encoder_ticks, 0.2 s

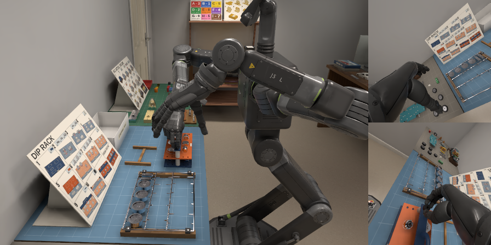R joints 96 20 -108 115 68 -39 30, 340 78 111, 0 -1 -100, 25 97 0, 11, tips 16 33 124, 24 60 125, 6 58 125, -10 43 56, -22 42 51. L joints 64 113 -34 116 106 -75 12, 305 473 370, 0 0 -100, -100 0 0, 96, tips 15 12 123, 21 -106 124, 4 -106 125, -13 -107 122, -28 -104 102. Torso joints 300. Base. Camera 274 1121 687, 3 -91 -42, -100 -4 0
3144,2277,814,3360,2820,1602,2391,11,16,33,124,24,60,125,6,58,125,-10,43,56,-22,42,51,2778,3335,1660,3366,3256,1197,2187,96,15,12,123,21,-106,124,4,-106,125,-13,-107,122,-28,-104,102,300,0,0,2048

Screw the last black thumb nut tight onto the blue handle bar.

3143,2276,814,3360,2817,1601,2393,0,17,39,122,24,57,124,6,56,124,-10,43,57,-22,42,52,2778,3335,1660,3366,3256,1197,2187,96,15,12,123,21,-106,124,4,-106,125,-13,-107,122,-28,-104,102,300,0,0,2048
